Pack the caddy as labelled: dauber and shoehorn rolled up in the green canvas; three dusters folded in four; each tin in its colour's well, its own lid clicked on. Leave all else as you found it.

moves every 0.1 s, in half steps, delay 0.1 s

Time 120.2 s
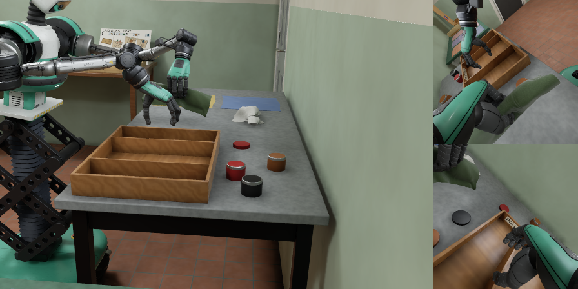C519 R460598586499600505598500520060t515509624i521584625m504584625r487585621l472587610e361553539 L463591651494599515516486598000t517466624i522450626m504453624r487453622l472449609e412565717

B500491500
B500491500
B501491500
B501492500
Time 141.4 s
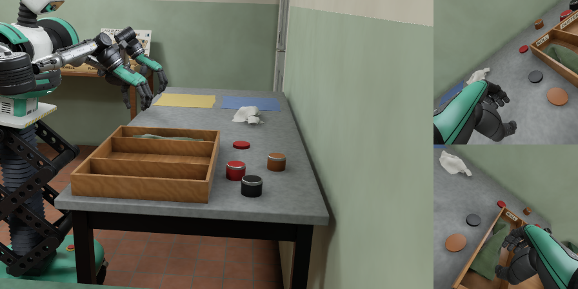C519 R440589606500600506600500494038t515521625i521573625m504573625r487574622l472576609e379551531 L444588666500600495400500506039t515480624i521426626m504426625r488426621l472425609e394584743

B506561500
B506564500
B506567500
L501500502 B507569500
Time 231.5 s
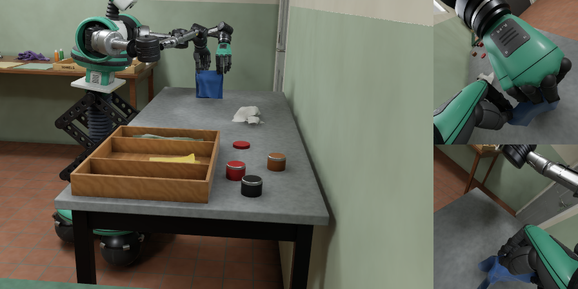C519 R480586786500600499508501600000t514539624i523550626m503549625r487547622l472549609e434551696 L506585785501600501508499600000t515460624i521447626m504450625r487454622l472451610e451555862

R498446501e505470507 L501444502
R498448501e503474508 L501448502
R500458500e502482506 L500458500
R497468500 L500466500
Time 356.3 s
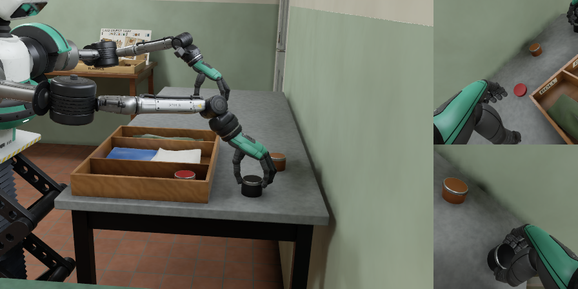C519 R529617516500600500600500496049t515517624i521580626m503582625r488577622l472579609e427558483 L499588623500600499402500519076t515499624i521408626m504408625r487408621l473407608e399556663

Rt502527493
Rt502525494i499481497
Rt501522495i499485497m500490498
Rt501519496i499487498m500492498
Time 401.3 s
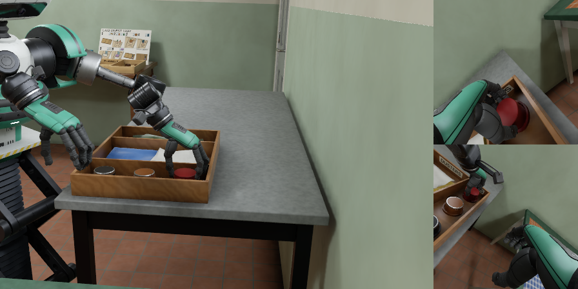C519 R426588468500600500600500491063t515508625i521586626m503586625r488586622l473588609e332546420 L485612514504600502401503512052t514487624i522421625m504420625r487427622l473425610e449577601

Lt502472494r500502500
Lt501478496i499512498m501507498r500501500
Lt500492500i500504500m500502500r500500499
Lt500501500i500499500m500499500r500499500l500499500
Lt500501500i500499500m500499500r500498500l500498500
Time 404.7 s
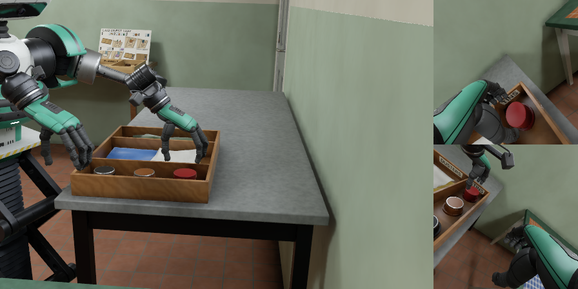C519 R426588468500600500600500491063t515508625i521586626m503586625r488586622l473588609e332546420 L484601514504600502401503512064t515493624i521414625m504414625r487414622l472412609e450573600

R500500497 L494492516500502500500t500504500i500496500m500496500r500496500l501498500
R500500493 L487484536500504503500e498490538
R497498490 L482476557498506504500l500498499e495486562
R496498488 L479474574498506504500l500497499e487486578
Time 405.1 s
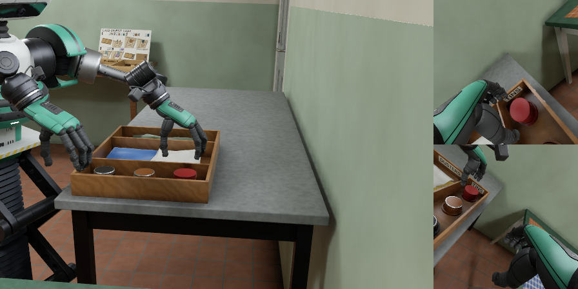C519 R426588467500600500600500491063t515508625i521586626m503586625r488586622l473588609e331546420 L482598521502600501401502515071t515496624i521410626m504410625r487410622l473410609e450572608

R498498487 L478482584498506504500
R498500487 L481490587500506503500
R498500487 L482498589501506502500
R499500488 L484498588501506502500
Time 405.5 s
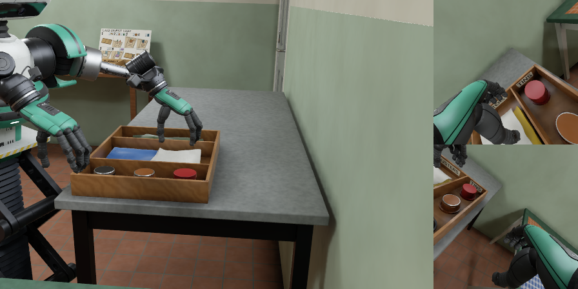C519 R425588464500600500600500491063t515508625i521586626m503586625r488586622l473588609e329547420 L478596539501600500402501519072t515497624i521410626m504410625r487410622l473407608e443569627

R499498488 L488498587501506502500
R499500491 L494500588501506502500
R499500491 L498500587500506500500
R499500491 L501500588500508500500
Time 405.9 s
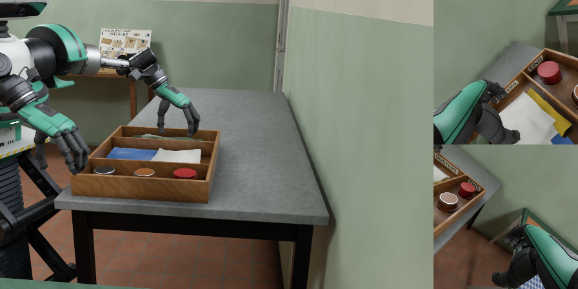C519 R425588462500600500600500491063t515508625i521586626m503586625r488586622l473588609e327547420 L476596558500600500403500524072t515497624i521410626m504410625r487410622l473407608e430560647

R499498491 L504500588500508500500
R500498493 L506500589500508500500
R500500493 L508500587500508500500
R499500491 L508502587500508500500e414432534
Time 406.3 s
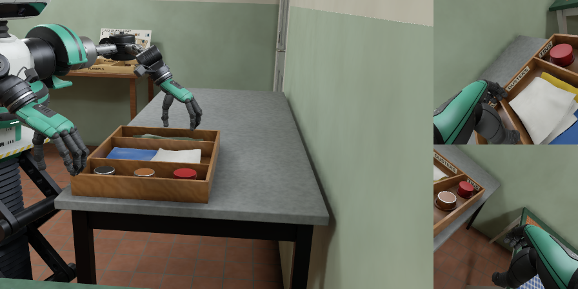C519 R425588460500600500600500491063t515508625i521586626m503586625r488586622l473588609e326547420 L477596577500600500405500530072t515497624i521410626m504410625r487410622l473407608e412544660

R499500491 L506502589500508500500
R500500493 L506502589500506500500
R500498493 L504504588500506500500
R498500494 L499506589500506500500
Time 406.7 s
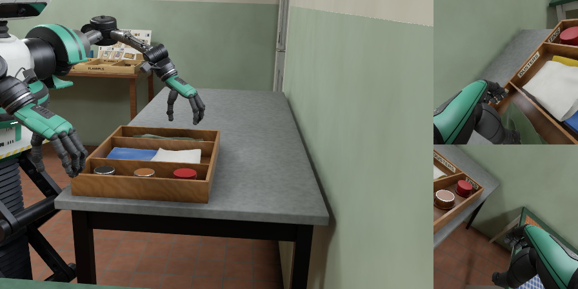C519 R425588458500600500600500491063t515508625i521586626m503586625r488586622l473588609e325547420 L478597596500600500406500535072t515497624i521410626m504410625r487410622l473407608e395532663

R498500494 L495508589500506500500
R500500493 L491510587500506500500
R499498491 L487514585500506500500
R499498491 L486518584502506499500
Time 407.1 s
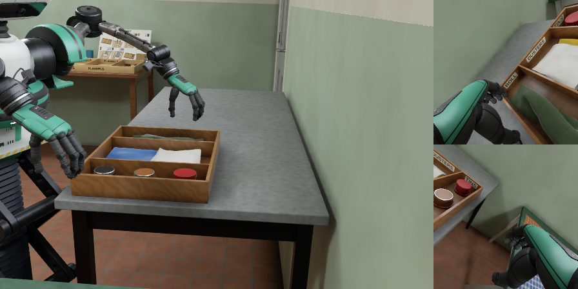C519 R425588457500600500600500491063t515508625i521586626m503586625r488586622l473588609e324547420 L476599615500600499408500539072t515497624i521410626m504410625r487410622l473407608e383526663

R498500487 L483530580503506500500
R499500481 L482540569501506502500
R499500481 L486544546
R498500484 L492540523
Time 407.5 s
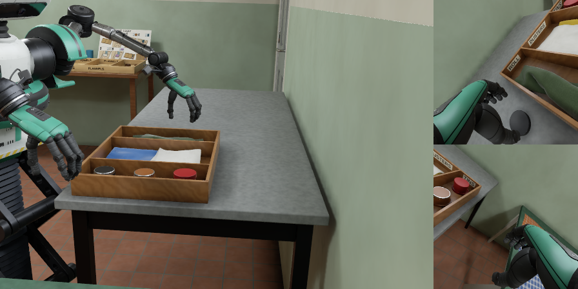C519 R424588453500600500600500491063t515508625i521586626m503586625r488586622l473588609e322548421 L473607629500600500409500543072t515497624i521410626m504410625r487410622l473407608e377527663

R500500490 L497524507
L498508501
R500498500
hold
hold
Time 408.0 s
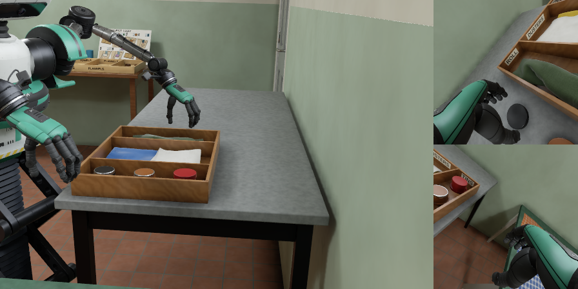C519 R424588452500600500600500491063t515508625i521586626m503586625r488586622l473588609e322548421 L472610630500600500410500543072t515497624i521410626m504410625r487410622l473407608e377528664

hold
L501506502t501497500i500501500m500501500l500501501
L503512500t501492500i500503500m500502500
L503520500t500499500i500501500m500501500
L503526500t500502500
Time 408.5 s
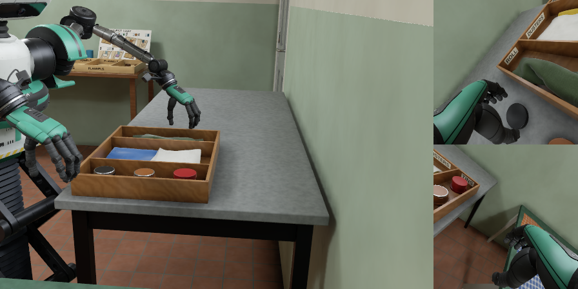C519 R424588452500600500600500491063t515508625i521586626m503586625r488586622l473588609e322548421 L473613630500600500410500543065t515492624i521412625m504411625r487410622l473408608e379528664

L502530499i500499500
L500528500
L500522500500500497500
L500516500
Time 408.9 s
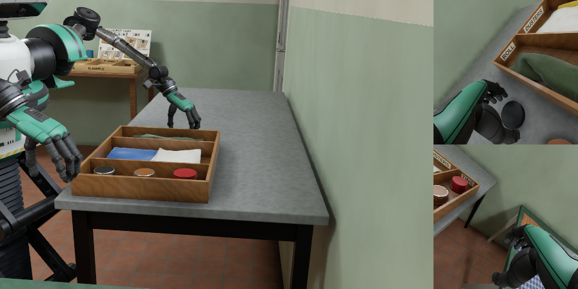C519 R424588452500600500600500491063t515508625i521586626m503586625r488586622l473588609e322548421 L473619630500600500410500543069t515495624i521411626m504411625r487410622l473408608e382529664

L500508500500500500500
hold
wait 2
L498500501
L498504501
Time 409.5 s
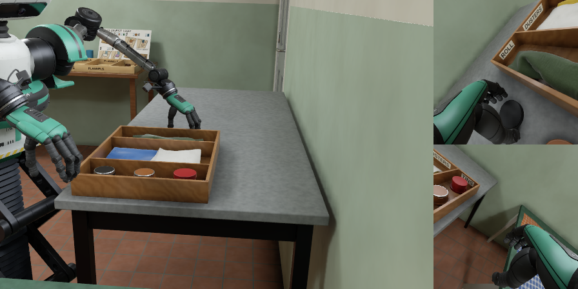C519 R424588452500600500600500491063t515508625i521586626m503586625r488586622l473588609e322548421 L473620630500600500410500543069t515495624i521411626m504411625r487410622l473408608e382529664

L500506500
L500506500
L500504500
L499504498
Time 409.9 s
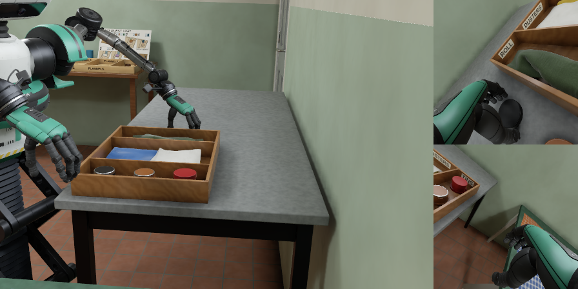C519 R424588452500600500600500491063t515508625i521586626m503586625r488586622l473588609e322548421 L473621630500600500410500543069t515495624i521411626m504411625r487410622l473408608e383529664

L499506498
L500506500
L498506501
L498504501
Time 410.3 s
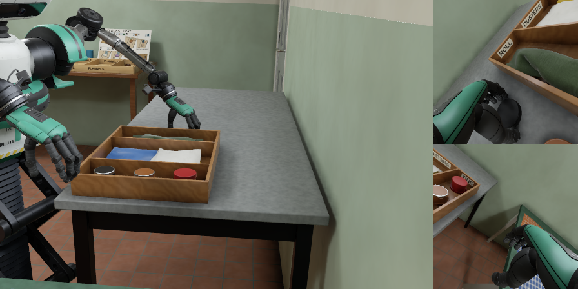C519 R424588452500600500600500491063t515508625i521586626m503586625r488586622l473588609e322548421 L473622630500600500410500543069t515496624i521411626m504411625r487410622l473408608e384529664

L500500500
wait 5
Lt500498500i500501500m500502500r500502500l500504501
Lt500493500i500507500m500507500r500507500l500510501
Lt500488500i500511500m500512500r500512500l500513501
